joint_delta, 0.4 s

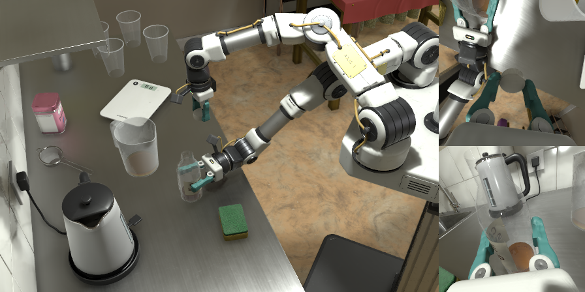R joints -50 91 -10 46 -13 -49 -161, 519 353 981, 50 87 0, 87 -50 0, 60. L joints -35 56 -63 79 -129 -74 29, 552 205 1100, 1 0 -100, 86 -51 1, 36. Torso joints 770. Camera -25 1148 2018, 35 -63 -69, -89 -46 -4

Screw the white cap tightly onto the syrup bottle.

R500500500500500500500491 L509519430507539456825490
